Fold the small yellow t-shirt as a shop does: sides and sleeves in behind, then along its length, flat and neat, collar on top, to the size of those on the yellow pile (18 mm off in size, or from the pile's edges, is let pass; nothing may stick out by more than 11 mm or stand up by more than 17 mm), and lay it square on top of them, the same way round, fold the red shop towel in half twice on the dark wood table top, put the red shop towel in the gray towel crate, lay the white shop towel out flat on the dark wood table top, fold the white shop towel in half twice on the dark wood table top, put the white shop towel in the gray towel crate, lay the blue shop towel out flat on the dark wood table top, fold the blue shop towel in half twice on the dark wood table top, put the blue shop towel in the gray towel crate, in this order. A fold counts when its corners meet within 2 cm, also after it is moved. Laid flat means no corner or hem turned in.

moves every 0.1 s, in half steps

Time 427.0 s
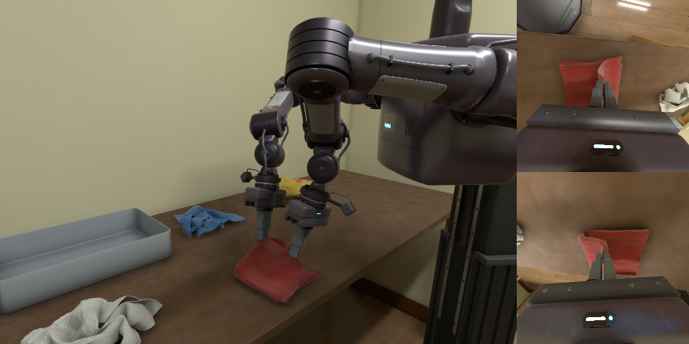C514 R504598450492596474567524570003e526505536 L523598431473596492433475430003e524492378

R524538523495500503500 L524538521497498506500
R517528516495500503500 L515528515e498538530
R509516506 L509516506e498526508
Le498512498
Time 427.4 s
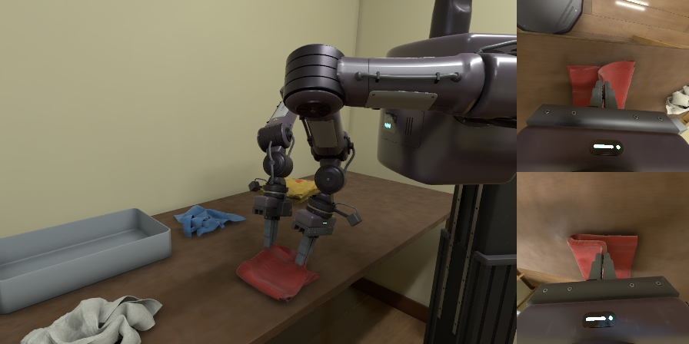C514 R508604454490595471566528569003e531508541 L527605435471595490434472430003e524499385

hold
hold
hold
hold
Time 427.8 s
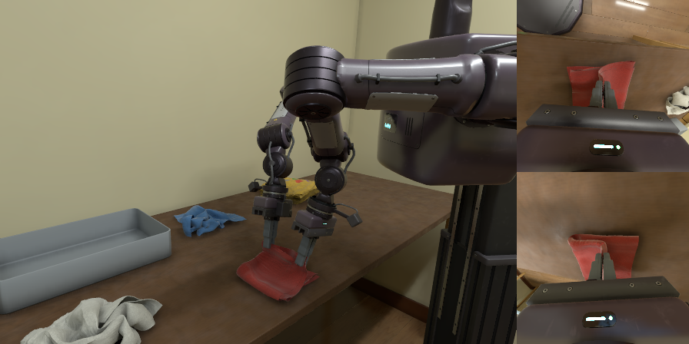C514 R508604454490595471566528569003e531508540 L527605435471595490434473430003e524500385

hold
hold
R501498494 L501500496
R500500492
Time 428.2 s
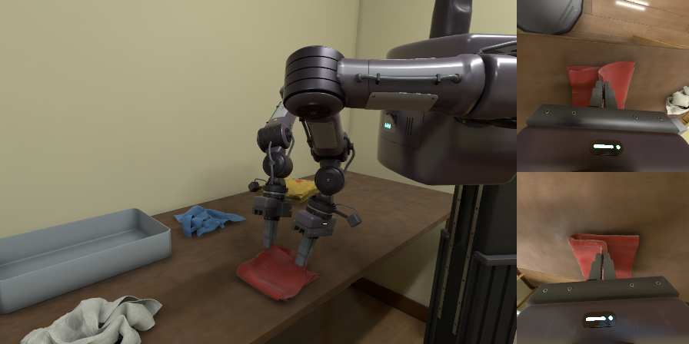C514 R508604454490595471566528569003e530508540 L527605435471595490434473430003e524500385

R499500494 L503500496
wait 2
L502498498
hold
R506504501 L504502501500500502500
